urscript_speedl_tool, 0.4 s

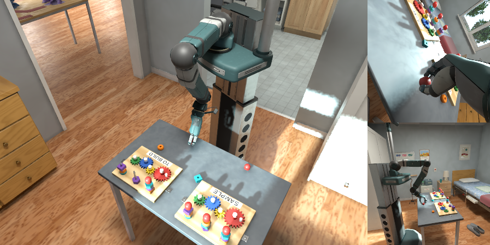R 30 961 921, -19 98 5, -23 0 -97, 23, tips 15 25 124, 21 64 125, 4 63 125. Base. Camera 1020, -1 67 74, 100 2 0

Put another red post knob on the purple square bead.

speedl(in_tool([-0.174, 0.149, -0.015, 0.07, -0.01, 0.36]), a=5)
rq_move(234)
set_thumb([-0.001, -0.004, 0.002])
set_index([0.000, 0.003, 0.001])
set_middle([0.000, 0.000, 0.000])
set_base([0.000, 0.000, 0.000])
